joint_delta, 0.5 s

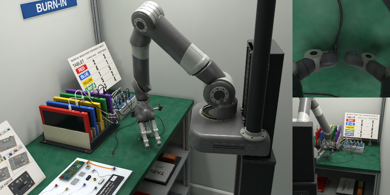R joints -1 39 -32 129 44 32 158, 411 -177 26, -1 4 -100, -49 87 4, 9, tips 0 -17 157, 30 124 157, 0 15 160, -30 124 158. Torso joints 784. Base. Camera 108 1139 854, 19 -89 -41, -98 -18 -6

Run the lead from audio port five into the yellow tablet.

R504540494487578506479499t500500500i500500500m500501500r500501499 B500500500
